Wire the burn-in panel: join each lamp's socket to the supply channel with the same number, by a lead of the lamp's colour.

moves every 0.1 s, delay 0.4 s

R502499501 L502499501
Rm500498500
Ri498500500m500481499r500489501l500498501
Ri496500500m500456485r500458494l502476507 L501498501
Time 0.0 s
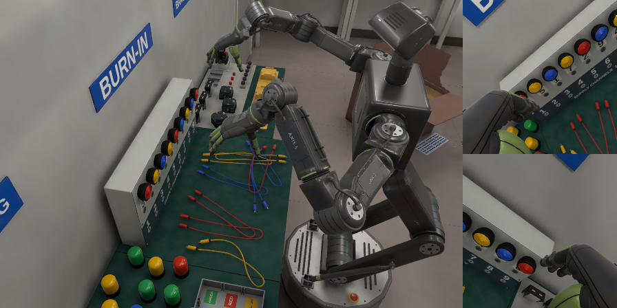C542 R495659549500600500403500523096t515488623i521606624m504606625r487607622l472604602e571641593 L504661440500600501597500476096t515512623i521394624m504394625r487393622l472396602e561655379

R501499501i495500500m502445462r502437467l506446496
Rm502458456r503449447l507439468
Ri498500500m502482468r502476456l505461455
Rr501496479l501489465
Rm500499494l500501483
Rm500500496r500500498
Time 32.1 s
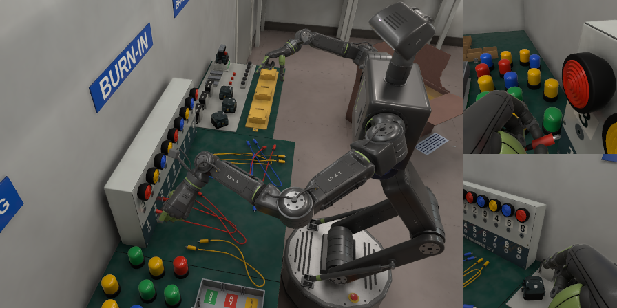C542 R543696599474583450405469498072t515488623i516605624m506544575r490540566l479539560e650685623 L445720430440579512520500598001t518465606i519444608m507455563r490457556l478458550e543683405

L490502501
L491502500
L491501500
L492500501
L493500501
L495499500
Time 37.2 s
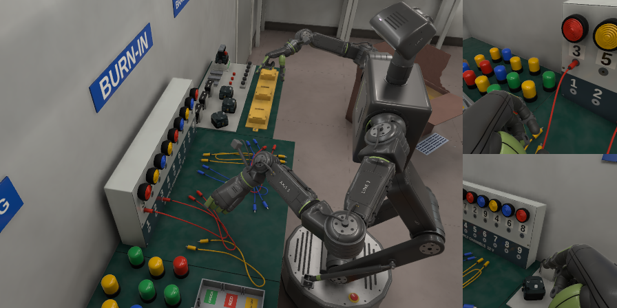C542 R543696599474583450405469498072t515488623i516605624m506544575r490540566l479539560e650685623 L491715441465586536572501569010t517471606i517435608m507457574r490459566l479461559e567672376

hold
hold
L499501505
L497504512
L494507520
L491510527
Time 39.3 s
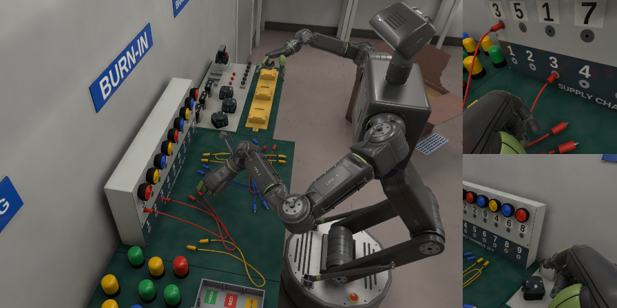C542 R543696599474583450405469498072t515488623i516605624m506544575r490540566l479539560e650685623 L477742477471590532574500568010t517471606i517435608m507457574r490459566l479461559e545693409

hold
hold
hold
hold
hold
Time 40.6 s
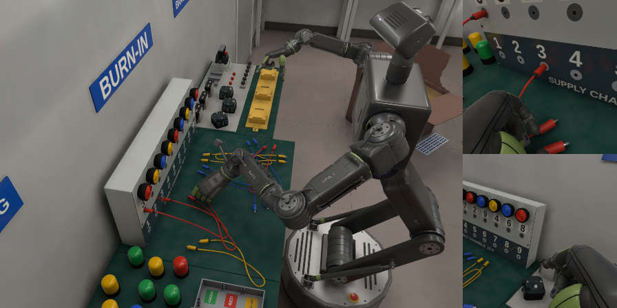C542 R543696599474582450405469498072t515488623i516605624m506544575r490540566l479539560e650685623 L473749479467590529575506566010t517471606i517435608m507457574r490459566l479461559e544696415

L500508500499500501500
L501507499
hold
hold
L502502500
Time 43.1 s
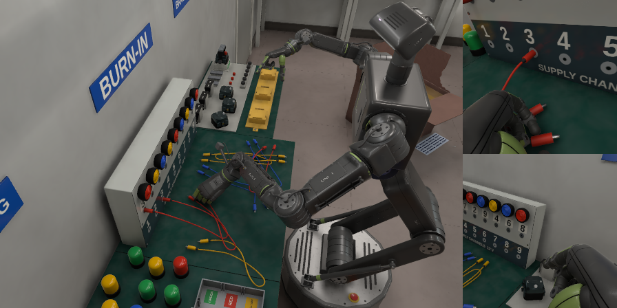C542 R543696599474582450405469498072t515488623i516605624m506544575r490540566l479539560e650685623 L474755482470590532576502565011t518472607i518436608m507457574r490459566l479461559e544699416

L500502498
Lt500495499i501505500
L501502498i500505500
Lt499498500i500505500
Lt499498501i499500500
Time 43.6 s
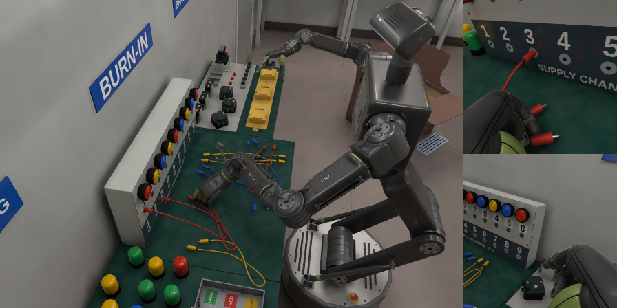C542 R543696599474582450405469498072t515488623i516605624m506544575r490540566l479539560e650685623 L474755482470590532576502565006t518469606i518439608m507457574r490459566l479461559e544699416

Lt499500499i500502498
Lt500497498i501504497m500500498r500500497l500499498
Lt500494497i502508496m500500497l501500497
Li501506497m500500497r500500497l501499497
Lt499493497i501507497m500500497r500500497l501499498
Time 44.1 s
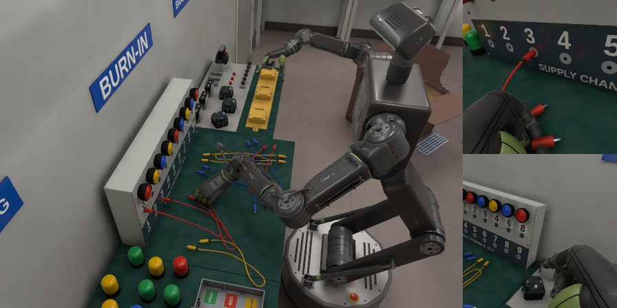C542 R543696599474582450405469498072t515488623i516605624m506544575r490540566l479539560e650685623 L474755482470590532576502565002t518467606i518442608m507457574r490459566l479461559e545699416

L500499498t499490496i501510496m500500497r500500497l500500498
L501494499t500485492i503514492m500500497l500500498
L503487499i503515491m500500497r500500497l500500498
L504478499t501486492i503514492m500500497l500499498
L505473497501498501500t501490495i502509495m500500497r500499497l500499498
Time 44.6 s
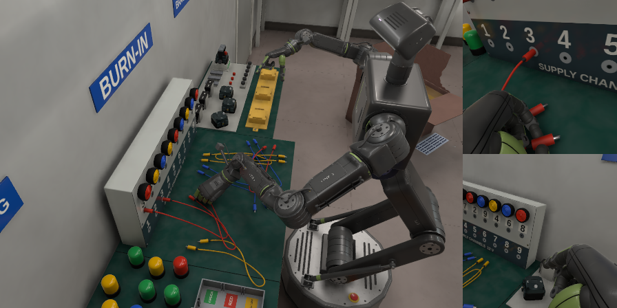C542 R543696599474582450405469498072t515488623i516605624m506544575r490540566l479539560e650685623 L474756482470590532576502565000t519466606i519444607m507457569r490459561l479460556e545699416

L505472494502496501500t500492496i501508496m500500497l500499498
L504474492502494502500m500499498r500499498l500499498e498491493
L502476488503492503500m500499498
L501480484503491503500m500499499r499499499
L500484480503491503500
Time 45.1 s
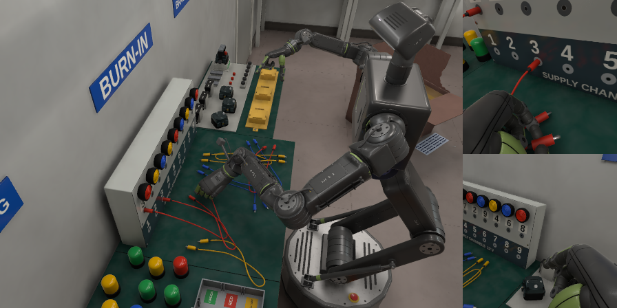C542 R543696599474582450405469498072t515488623i516605624m506544575r490540566l479539560e650685623 L476747481469589532575502567000t518466606i519445608m507457565r490459558l478459553e544696413

L499487477503491503500
L497491473503490503500
L496495470503489504500
L495498466503488505500e508496485
L494499465503488505500
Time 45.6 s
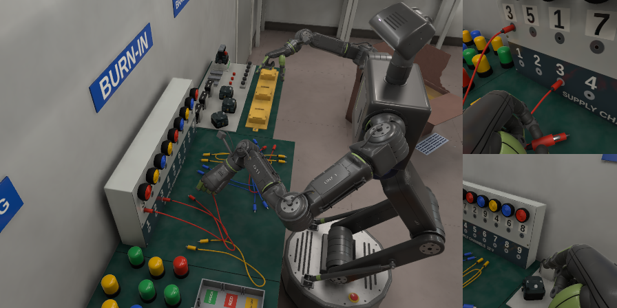C542 R543696599474582450405469498072t515488623i516605624m506544575r490540566l479539560e650685623 L476735472458585531562502578001t518466606i519445608m507456563r490458556l478458551e545693408

L492500468503489505500
L491503472503490505500
L488504476502490504500
L486505480501491504500
L483507485502491504500
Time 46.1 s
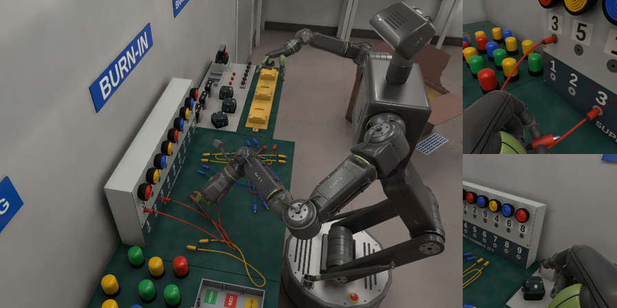C542 R543696599474582450405469498072t515488623i516605624m506544575r490540566l479539560e650685623 L472734457447581526546501589001t518466606i519445608m507455563r490458556l478458551e550692400

L481509489502491504500
L479511494501491504500i501508496r500499499
L477512498501492504500t501489494i502509495e489505523
L476512501501495503500t501488493i502511494
L477511502500497502500t501486492i502513493
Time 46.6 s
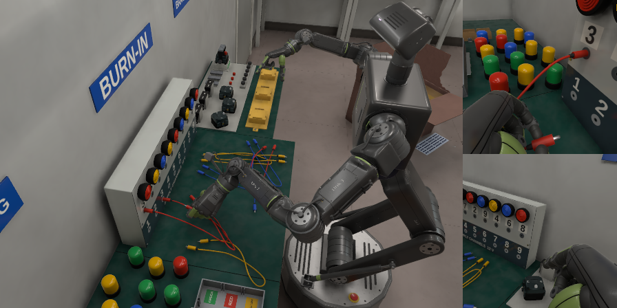C542 R543696599474583450405469498072t515488623i516605624m506544575r490540566l479539560e650685623 L462738445436575519528500596001t518466606i519445608m507455563r490458556l478458551e549695403

L483509502t501484491i502514492
L490505502t502482489i500515490
L496501500t502485491i500513492
Lt501490494i501509496m500499499
Lt501492495i501507497
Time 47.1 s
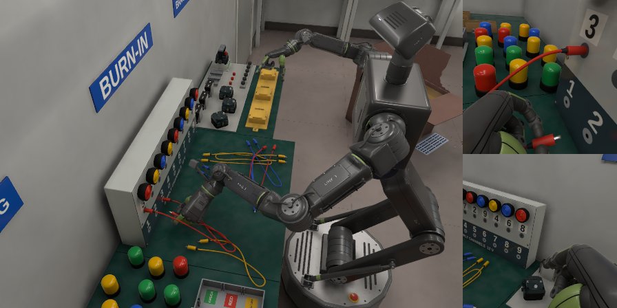C542 R543696599474583450405469498072t515488623i516605624m506544575r490540566l479539560e650685623 L451744446432572513519500598001t518466606i522445608m507455563r490457556l478458551e544697415

hold
hold
L496502500
L492504501
L490504502
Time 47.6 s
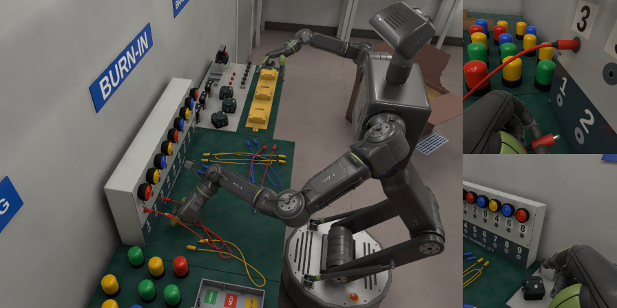C542 R543696599474583450405469498072t515488623i516605624m506544575r490540566l479539560e650685623 L449745446432572513519500598001t519466606i519445609m507455562r490457556l478458551e544697416

L491504501
L491503501
L491501501
L493499501
L495499500
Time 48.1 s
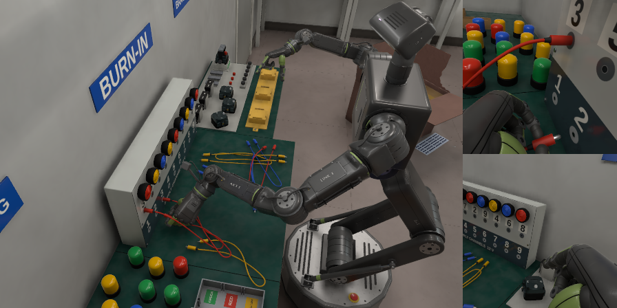C542 R543696599474582450405469498072t515488623i516605624m506544575r490540566l479539560e650685623 L445747447432572513519500598001t519466606i519444609m507455562r490457556l478458551e542698421

L496499500
L496499501t501491495i501509495m500500501
L497496501t501489494i501510494
L498493500t502488493i502512493
L498491500t502486492i503513492
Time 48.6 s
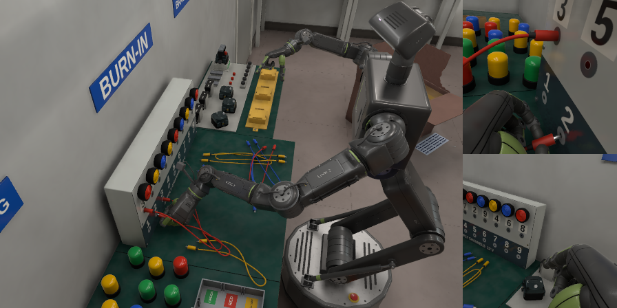C542 R543696599474583450405469498072t515488623i516605624m506544575r490540566l479539560e650685623 L441748448432572513519500598001t519466606i519444609m507455562r490457556l478458551e541697425

L498491500t502484491i503514491
L498492500t503483490i504516490
hold
hold
L498492502t504480487i504518487
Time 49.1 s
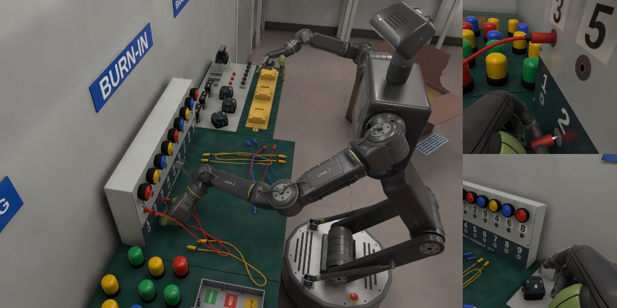C542 R543696599474582450405469498072t515488623i516605624m506544575r490540566l479539560e650685623 L441746448432572513519500598001t517465606i519444608m507455563r490457556l478458551e541697425

L498490504t505475482i506523482
L496490505t504474482i506525480
L494494506
L492494507t504474482i506526479
L492495508i507527478
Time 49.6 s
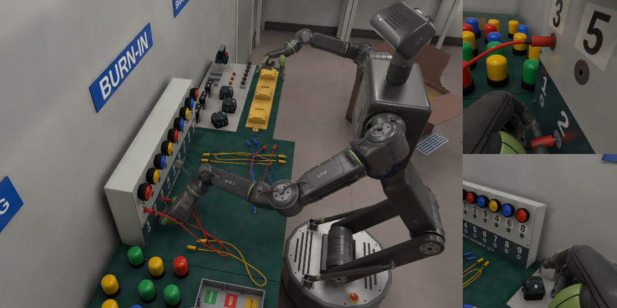C542 R543696599474583450405469498072t515488623i516605624m506544575r490540566l479539560e650685623 L441745448432572513519500598001t517465606i518444609m507455563r490457556l478458551e540696425

L491495510
L491496511
L492496510
hold
hold
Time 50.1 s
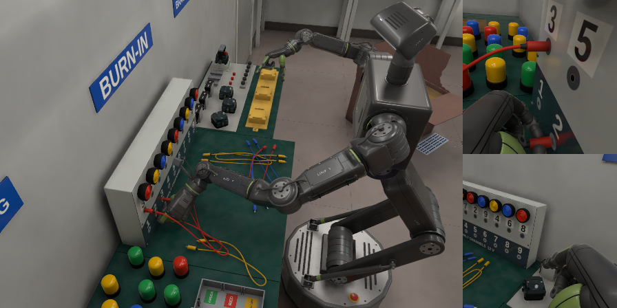C542 R543696599474583450405469498072t515488623i516605624m506544575r490540566l479539560e650685623 L439744449432572512518501598000t515464606i518443610m507455563r490457556l478458551e539696428

hold
L497497505501501500500t506478485i507526480m500501501r500500501
L500499501500500500500t504488493i503515489m500501504r500500503l501502502e498497498
L500499501t503502499i501499496m499500507r500502507l500501505
L500498501t502507502i499493498m499501509r500502508l501502505
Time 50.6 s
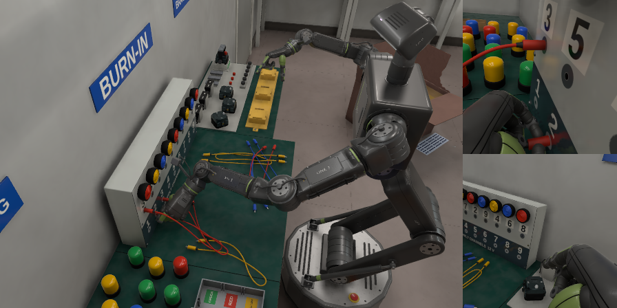C542 R543695599474583450405469498072t515488623i516605624m506544575r490540566l479539560e650685623 L439744449432572512518501598000t515463606i518442610m507455563r490457556l478458551e539696429

L504495501t502509503i498493499m500501508r500502508l500501504
L511494498t500507502i498494500r500501507l500500502
L519491495t500502500i499498500m500500502l500500502
L526486493500501500500t500500499r500500502
L533483492500505498500i500501500r500500499l501501502
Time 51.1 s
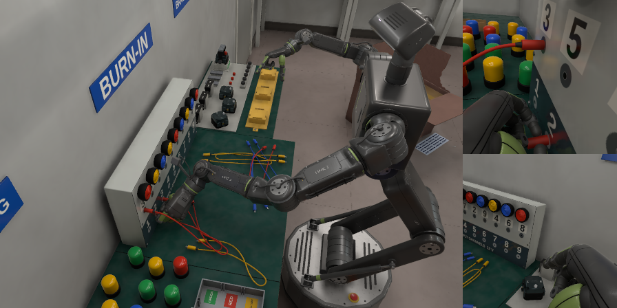C542 R543696599474582450405469498072t515488623i516605624m506544575r490540566l479539560e650685623 L439744450432572512518501598007t518469607i518437608m506456573r490459564l478461556e539695427

L539480491500510495500r500500498l501500501e517491453
L544478490499513493500i500501500l501500501e520485450
L547477490498515493500l500500501e522482452
L547476492497516493500e523479456
L546475494497516492500
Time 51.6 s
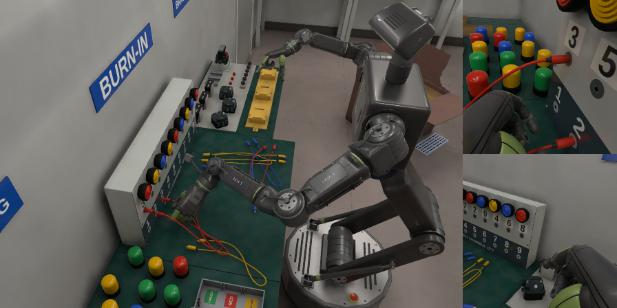C542 R543696599474582450405469498072t515488623i516605624m506544575r490540566l479539560e650685623 L456735446436575518527500596010t518471607i517435608m506457575r490460567l479461559e545694409

L544474496497515493500
L542475497497514493500
L536478499497512494500
L529481500498510496500
L521485500499506498500
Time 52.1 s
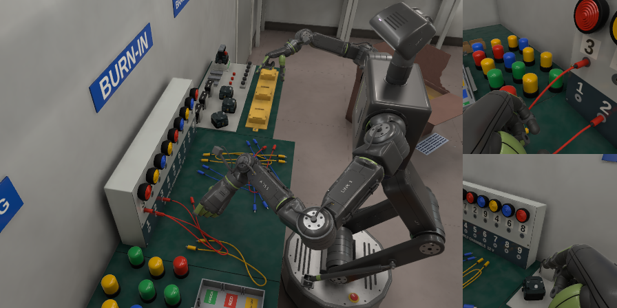C542 R543696599474582450405469498072t515488623i516605624m506544575r490540566l479539560e650685623 L481723443452583529552500585010t518471607i517435608m506457575r490460566l478461560e557683387

L515489500499503499500
L508494500500501499500
hold
L501499499
hold
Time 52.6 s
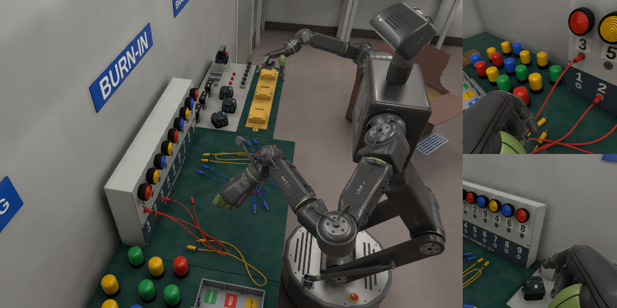C542 R543696599474583450405469498072t515488623i516605624m506544575r490540566l479539560e650685623 L494715443460586531562500578010t518471607i517435608m506457575r490460566l478461560e563677379

B500499500
B502492501
B504480503
B507465506
B509454507
B511448508
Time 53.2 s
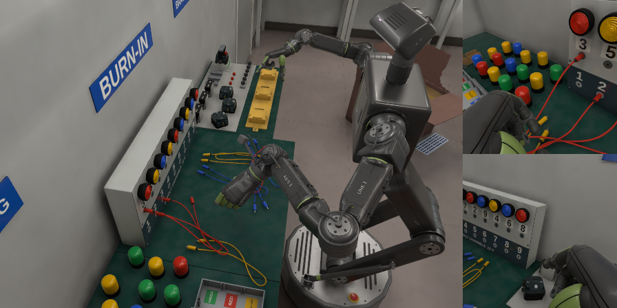C542 R543695599474583450405469498072t515488623i516605624m506544575r490540566l479539560e650685624 L494715443461586532562499578010t518471607i517435608m506457575r490460566l478461560e564676380

B511448508
B510452508
B508461507
B505473504
B502487502
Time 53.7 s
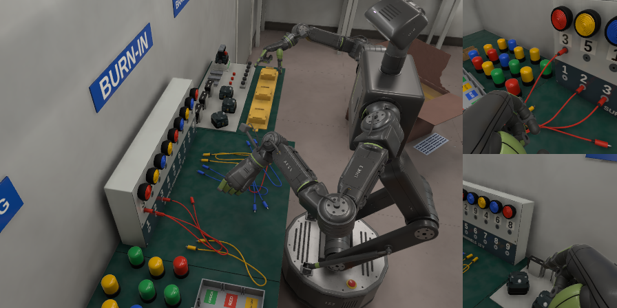C542 R541696620475582449405469496072t515488623i516605624m506544575r490540566l479539560e648685648 L496715463460586530560500580010t518471607i517435608m506457575r490460566l478461560e567676403

hold
hold
hold
hold
hold
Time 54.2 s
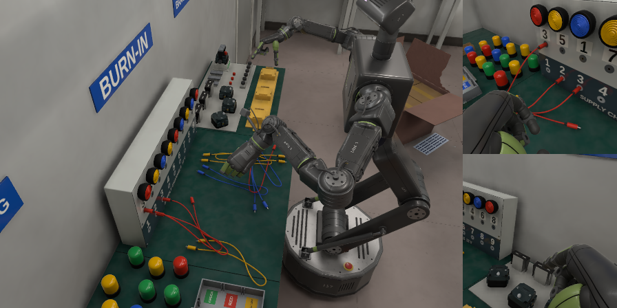C542 R540696634476582448405469494072t515488623i516605624m506544575r490540566l479539560e646684662 L497715476460587529559500581010t518471607i517435608m506457575r490460566l478461560e570676414

hold
hold
hold
L496502497
L491506497
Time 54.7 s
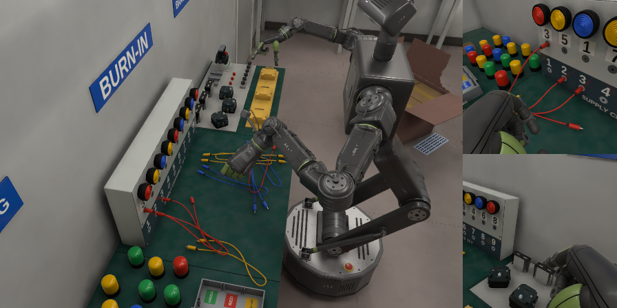C542 R540696633476583449405469494072t515488623i516605624m506544575r490540566l479539560e646685661 L497715475460586530559500581010t518471607i517435608m506457575r490460566l478461560e570676414

L485510496
L481512495500501500500
L481511494500504500500
L483510494500506500500
L483510493499509500500
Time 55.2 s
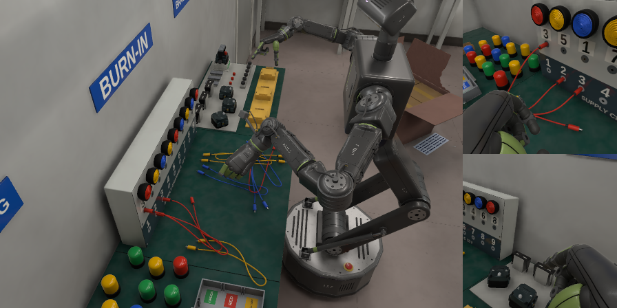C542 R540696633476583449405469494072t515488623i516605624m506544575r490540566l479539560e646685661 L495717474460586530559500581010t518471607i517435608m506457575r490460566l478461560e569677415

L482511493499512499500
L479513493499515499500
L476515493499516499500
L476517492499517499500
L477518493499517499500
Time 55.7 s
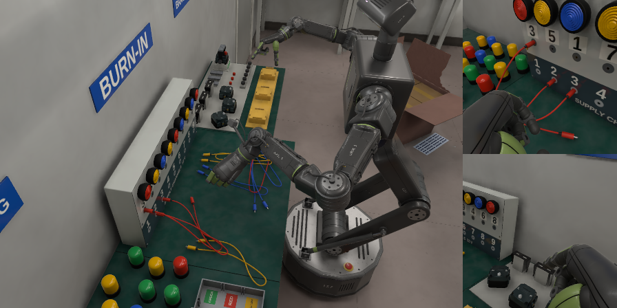C542 R540696633476583449405469494072t515488623i516605624m506544575r490540566l479539560e646685661 L483724471465587534569500572010t518471607i517435608m506457575r490460566l478461560e569678415

L480518494498517499500
L483518496498515500500
L487517497499513500500
L491517497499511500500e493501506
L495517498499509500500
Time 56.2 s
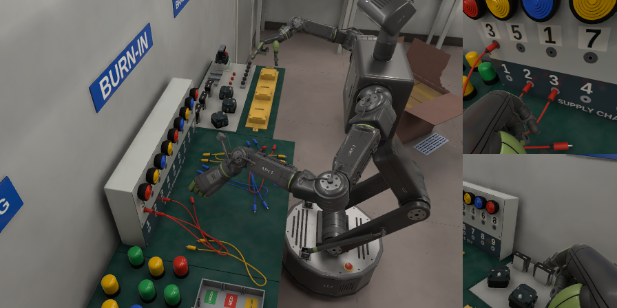C542 R540696633476583449405469494072t515488623i516605624m506544575r490540566l479539560e646685661 L471734468479589540588499547010t518471607i517435608m506457575r490460566l478461560e567680417

L497516499500506500500
L500515499500503500500
L501512499
L501507500
hold
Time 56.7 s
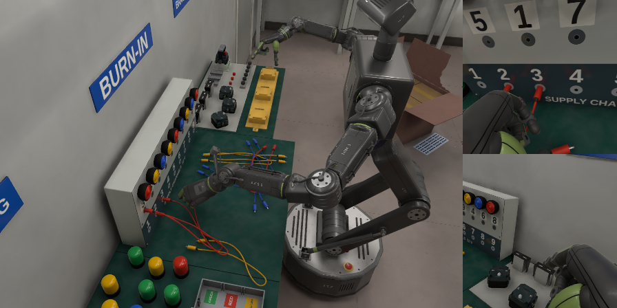C542 R540696633476583449405469494072t515488623i516605624m506544575r490540566l479539560e646685661 L466744467487590542596500530010t518471607i517435608m506457575r490460566l478461560e563682421

hold
R501499500
L501499500
L499502503
L498505506
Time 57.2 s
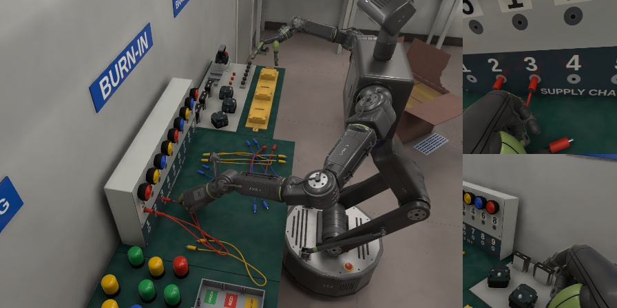C542 R540696633476583449405469494072t515488623i516605624m506544575r490540566l479539560e646685661 L466748467488590542596500529010t518471607i517435608m506457575r490460566l478461560e563683422

L498508508
L498509509
L498510507
L499510505
L500510501
L501508500
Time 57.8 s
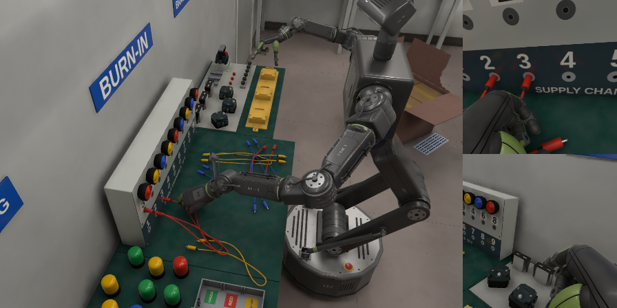C542 R540696633476583449405469494072t515488623i516605624m506544575r490540566l479539560e646685661 L465752471488590542596500529010t518471607i517435608m506457575r490460566l478461560e561686424

L501504500
L501501500
hold
Lt499500500
Lt500495500i501505500
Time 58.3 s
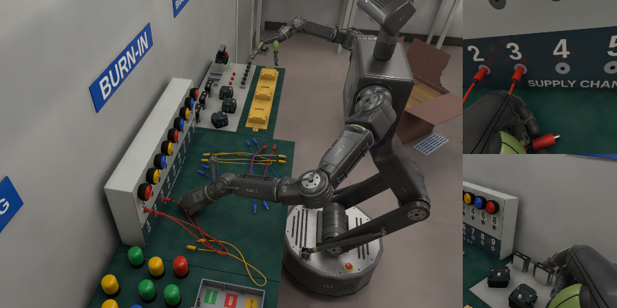C542 R540696633476583449405469494072t515488623i516605624m506544575r490540566l479539560e646685661 L465756472487590542596500529010t518471606i518435608m506457575r490460566l478461560e560688426

hold
hold
Li500505500
Li500505500
Lt499498500
Lt499500499i500502499m500500499
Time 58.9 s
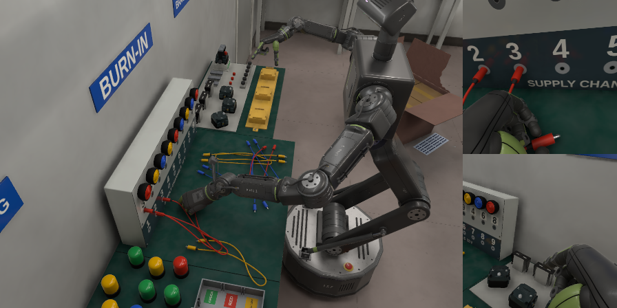C542 R540696633476583449405469494072t515488623i516605624m506544575r490540566l479539560e646685661 L465756472487590542596500529004t518467606i519440608m506456575r490460566l478461560e560688427

Lt500496498i501505498m500500497r500500497l500500498
Lt500493496i501508496l501500497
Lm500500497r500500497
Lt500493497i501507497m500500497r500500497l501499497
Lm500500497r500500497
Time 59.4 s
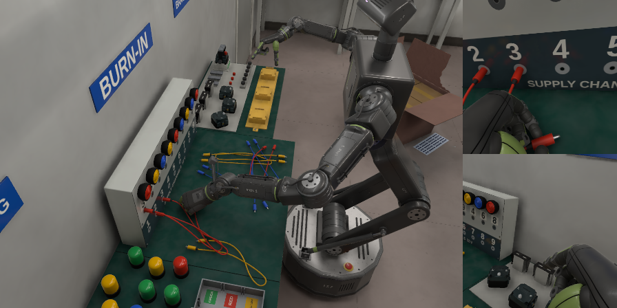C542 R540696633476583449405469494072t515488623i516605624m506544575r490540566l479539560e646685661 L465756472487590542596500529002t518466606i518443607m506457573r490460566l478461559e560688427

Lt500492497m500500497r500500497l501499498
Lm500500497r500500497l500500498
hold
Lt501492497m500500497r500499497l500500498
hold
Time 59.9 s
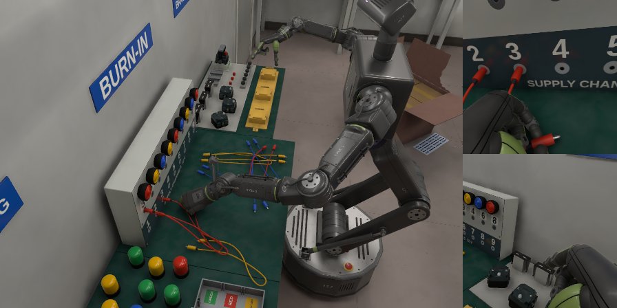C542 R540696633476583449405469494072t515488623i516605624m506544575r490540566l479539560e646685661 L465756472487590542596500529000t518465606i519444607m506456569r490460561l479460555e560688427

Li502508496m500500497l500499498
hold
L501500499t501490495i502509495m500499499r500499499l500499499
L501495499t501485492i502514491
L501488499t501483491i502516490r500498499
L500479500500499501500t502485492i502514492m500499499
L501476501501498501500t501490495i501510495r499499499l500499499
